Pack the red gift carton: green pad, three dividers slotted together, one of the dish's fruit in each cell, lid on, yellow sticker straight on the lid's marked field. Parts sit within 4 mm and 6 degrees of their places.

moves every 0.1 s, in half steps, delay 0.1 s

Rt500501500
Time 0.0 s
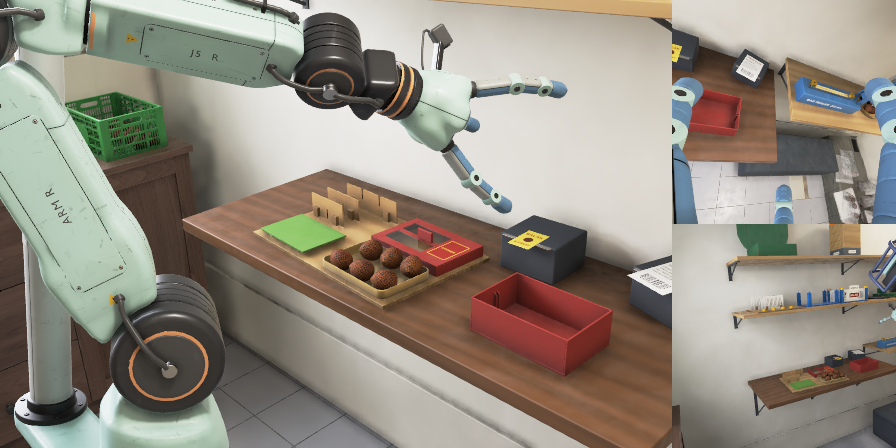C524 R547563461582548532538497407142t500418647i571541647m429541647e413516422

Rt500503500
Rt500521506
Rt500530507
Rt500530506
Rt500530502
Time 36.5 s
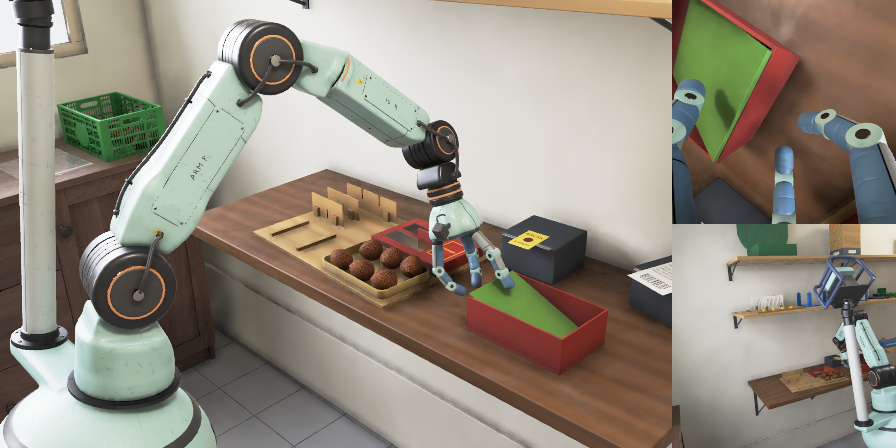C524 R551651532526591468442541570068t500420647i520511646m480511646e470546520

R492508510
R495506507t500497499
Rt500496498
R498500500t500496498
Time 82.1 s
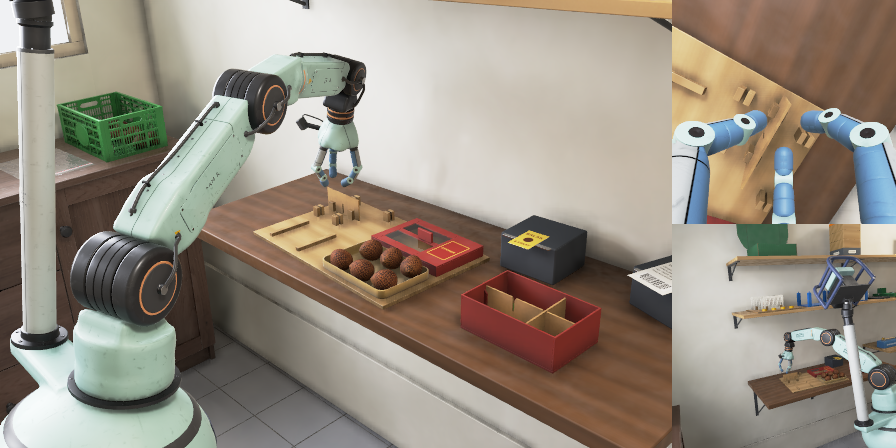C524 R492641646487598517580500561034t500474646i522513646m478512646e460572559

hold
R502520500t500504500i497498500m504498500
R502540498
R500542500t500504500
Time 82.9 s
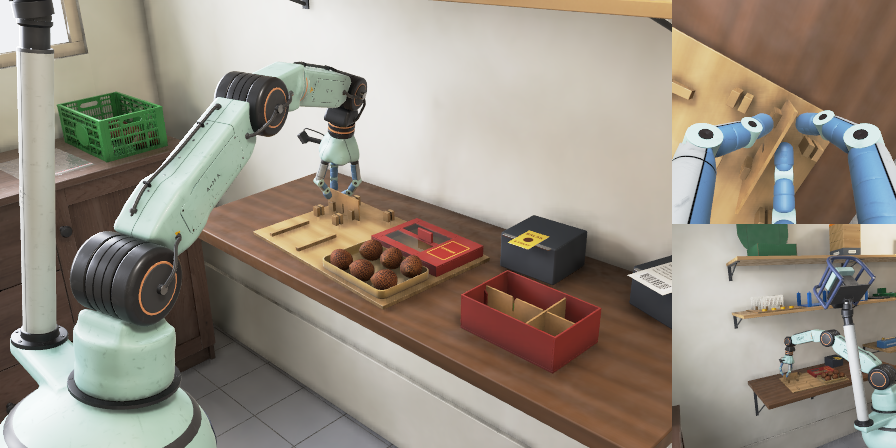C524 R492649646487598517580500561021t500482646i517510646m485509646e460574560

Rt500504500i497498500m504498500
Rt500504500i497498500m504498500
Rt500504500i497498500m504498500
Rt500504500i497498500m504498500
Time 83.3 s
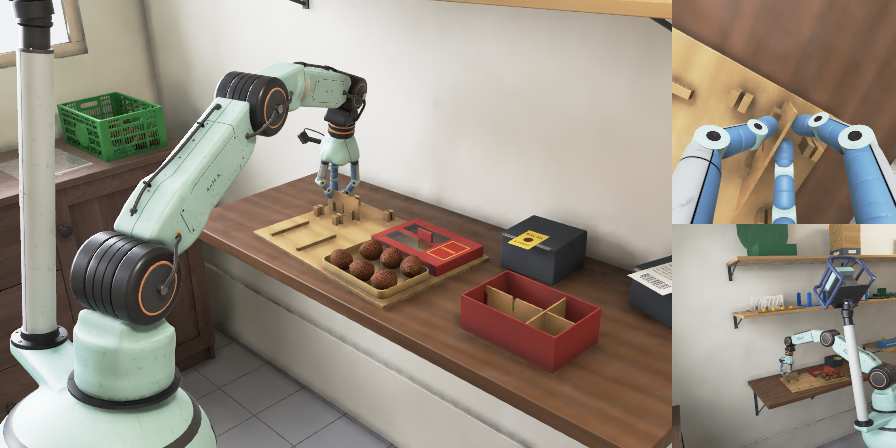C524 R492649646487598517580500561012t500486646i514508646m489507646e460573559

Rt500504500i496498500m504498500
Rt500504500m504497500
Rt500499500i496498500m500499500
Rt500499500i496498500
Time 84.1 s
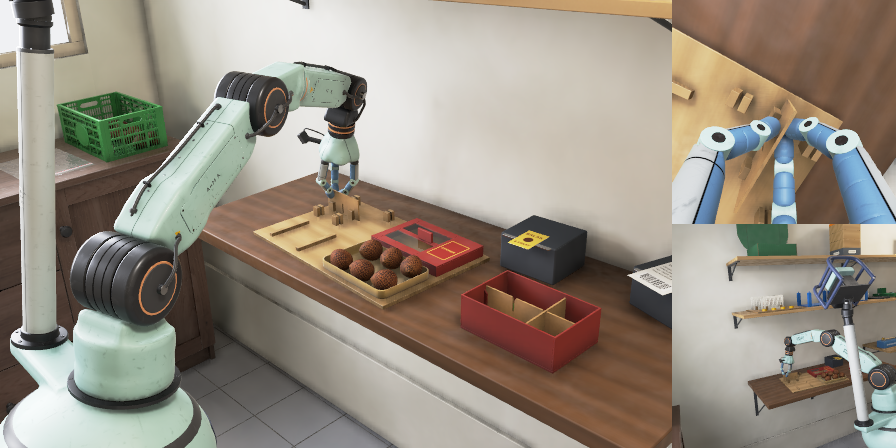C524 R492649646487598517580500561005t500487647i507504647m491505647e460573559

Rt500508496i493495494m509495495
Rt500512494i489493491m513492492
Ri488492492m513492492
hold
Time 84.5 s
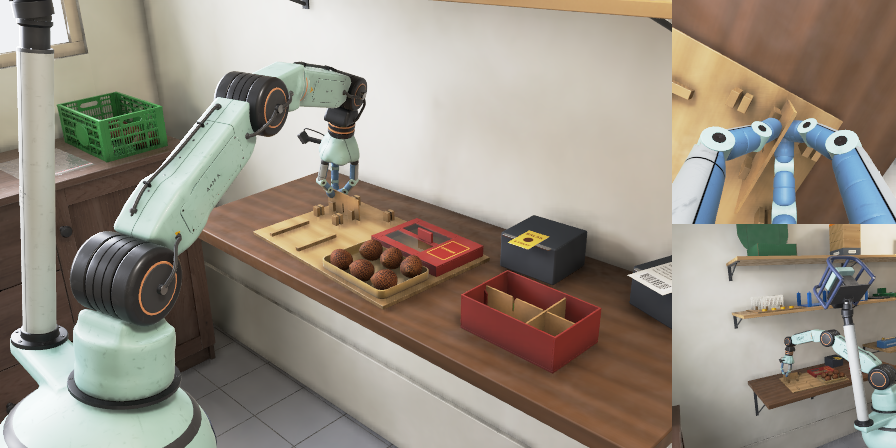C524 R492649646487598517580500561000t500490646i506504646m494504645e460573559

R500498500
R500488500
R500472500
R500448500
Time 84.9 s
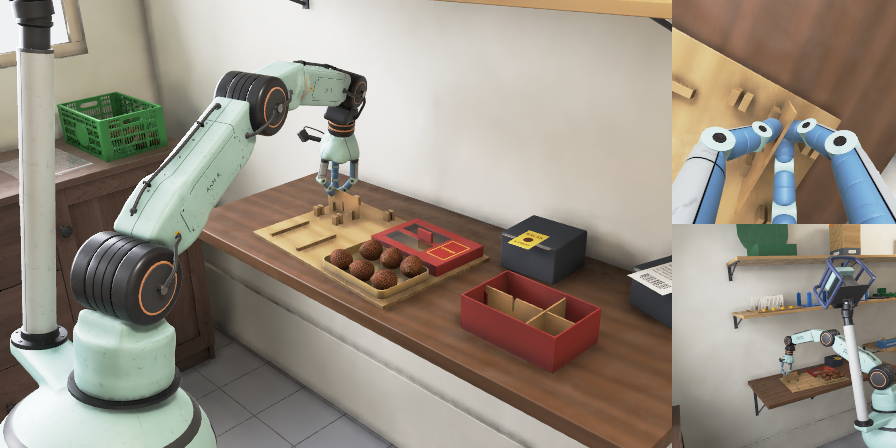C524 R492646646487598517580500561000t500490646i505504646m494504645e460573559

R501430496
R515434474503510495500
R531452446508520488500
R541470427513528485500
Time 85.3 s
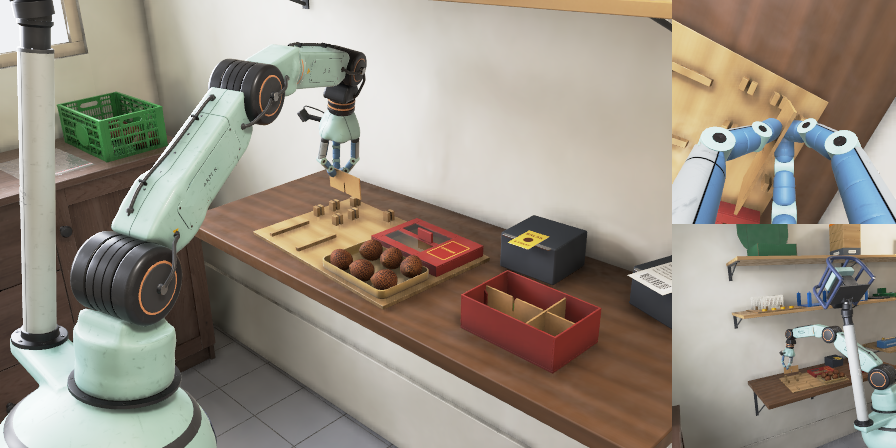C524 R496633641493598521584495554000t500490646i505504646m494504645e458562552

R544484422513530483500
R545490420513530483500
R545492420513532483500
R548492413513534485500
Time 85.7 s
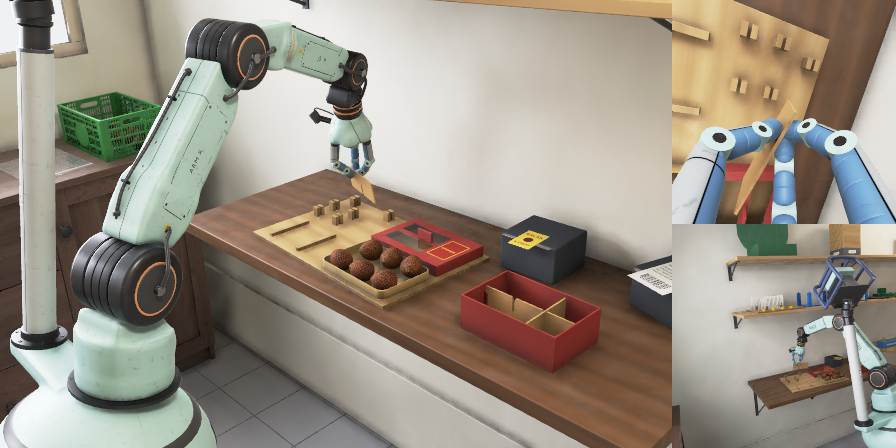C524 R506630624511595531592479532000t500490646i505504646m494504645e454545535

R550492413511532487500
R551494410509532488500
R553494410508534490500
R555494408507534494500
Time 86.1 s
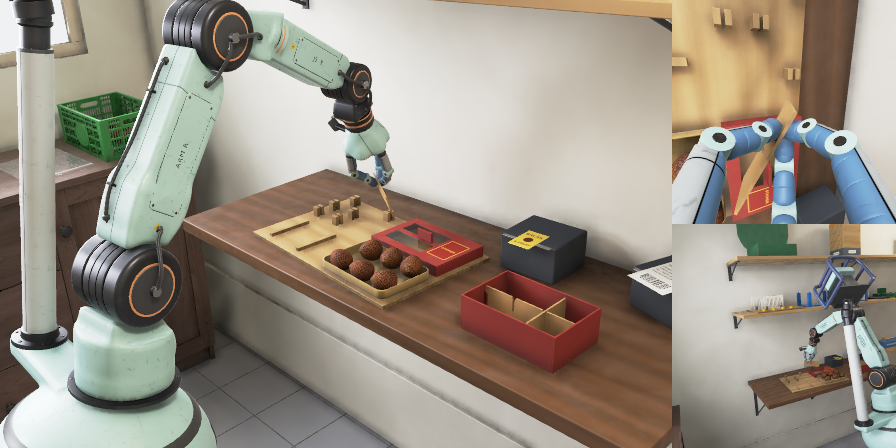C524 R516629607525590534595470510000t500490646i505504646m494504645e451538525

R556496405505532497500
R556496405504532499500
R557496407502532502500
R557496407501530504500
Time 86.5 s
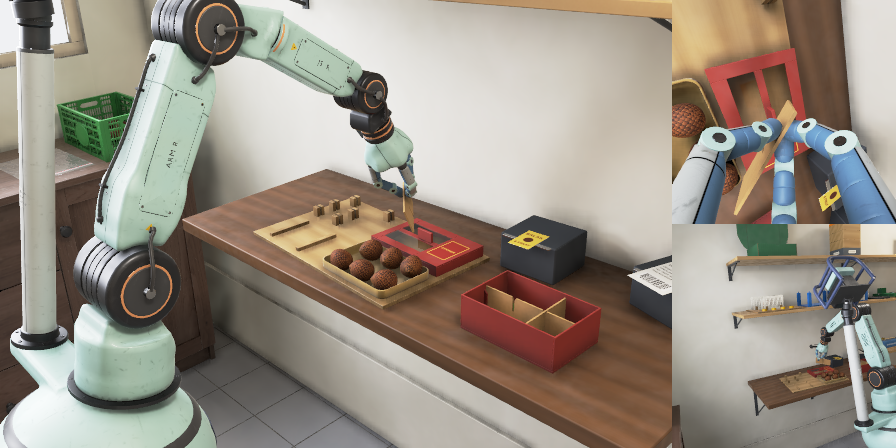C524 R529628587534589531594469485000t500490646i505504646m494504645e449534517

R559496407501530504500
R557498407501530506500
R557498407502532508500
R559500407502530510500
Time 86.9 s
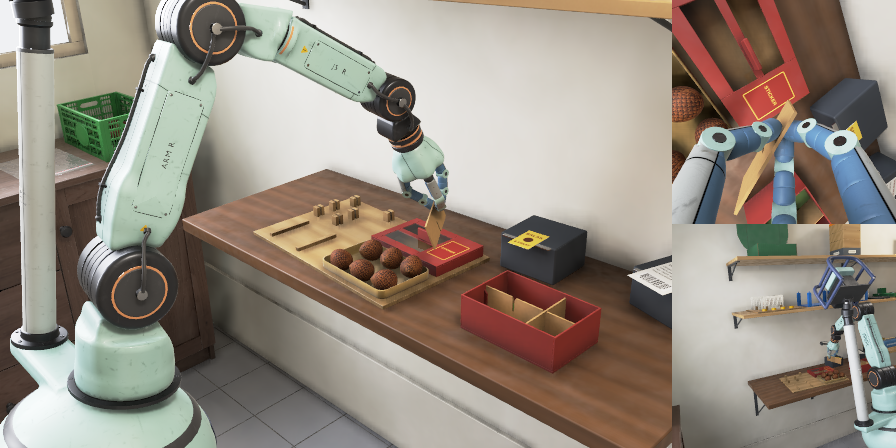C524 R542627567537590525590473464000t500490646i505504646m494504645e451533512

R559500407503530512500
R559502407502530516500
R561502406502528518500
R559504407502526520500
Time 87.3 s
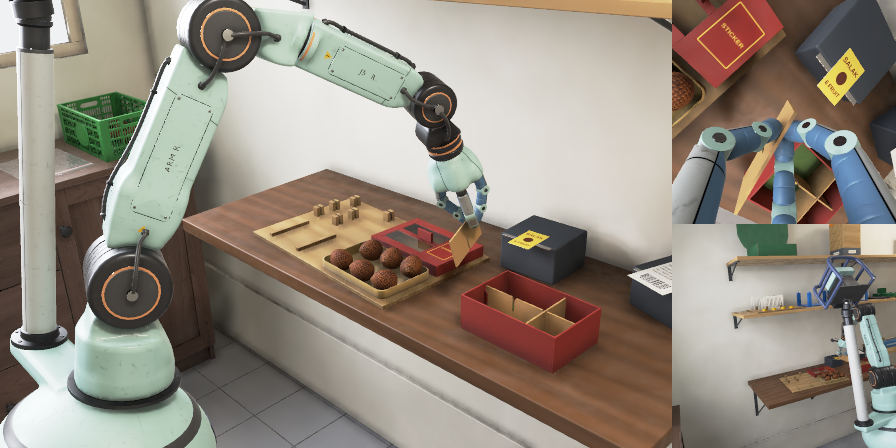C524 R555627547532593519582483445000t500490646i505504646m494504645e458535510

R560504404503528522500
R559504409503528524500
R556508413503526522500
R543522435502518516500
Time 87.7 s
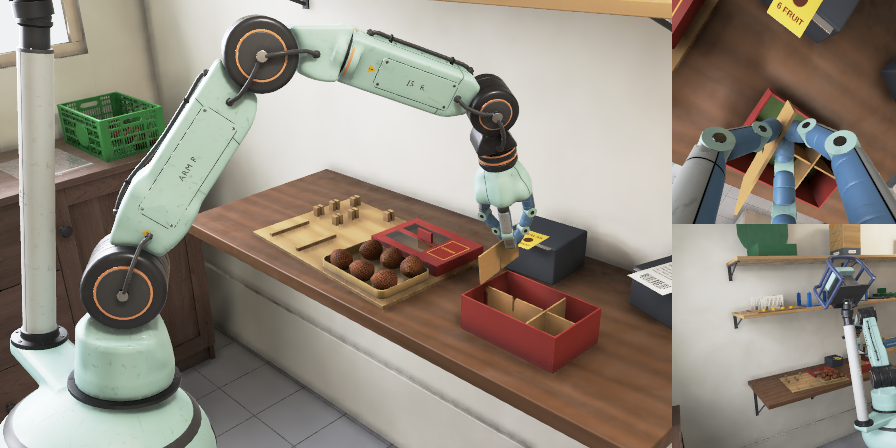C524 R569629524517597516569500427000t500490646i505504646m494504645e475545504

R523534464500510508500
R507526486
R501510496
R500500500500500500500
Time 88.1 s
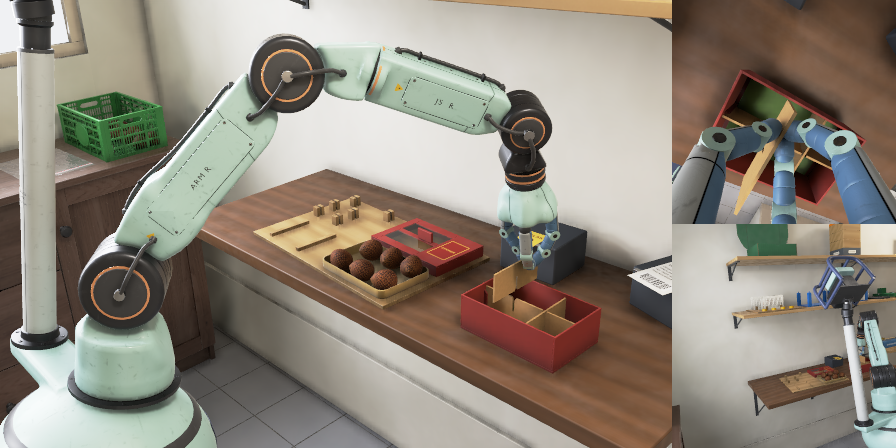C524 R572634519514598515565502424000t500490646i505504646m494504645e480549503

hold
hold
Ri490492493
R497502497505502493500
R493504495509502488500
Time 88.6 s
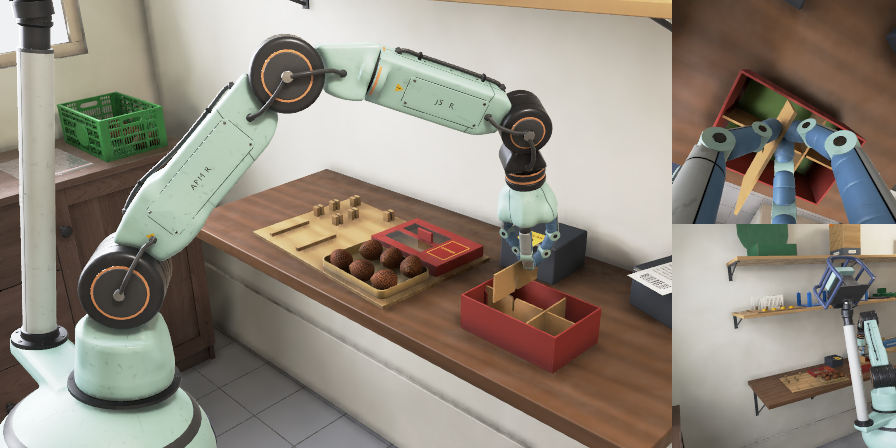C524 R572633519514598515565503424000t500490646i505504646m494504645e480549503

R493504495508502490500
R495506497
R498508498
R498508498498500502500
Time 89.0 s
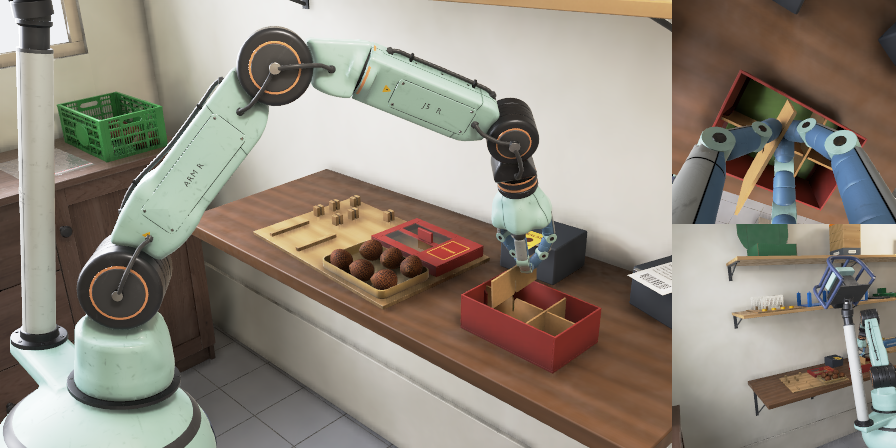C524 R571634518520596520564502423000t500490646i506504646m494504645e477546502

R500508498497500503500
R502510500497500505500
R503512503497500505500
R503512503495500505500
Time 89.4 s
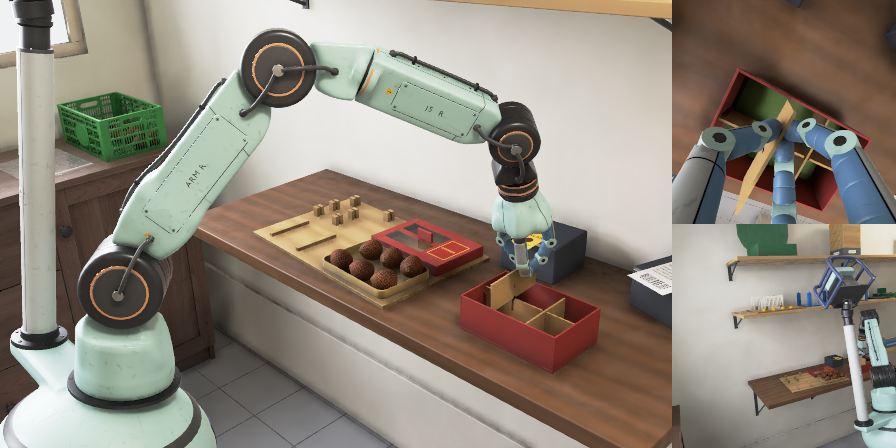C524 R571637518518597518564503423000t500489646i506504646m494504645e479547502

R503510503495500505500
R502510502
R500510502498500502500
R500512500
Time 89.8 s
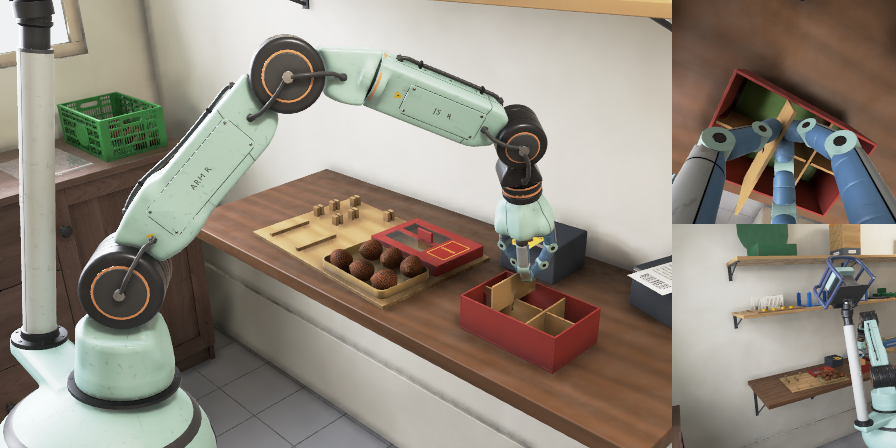C524 R572639519515598515564502423000t500489646i506503646m494504645e480549503

R500512500
R500512500
R500510500
R500510500
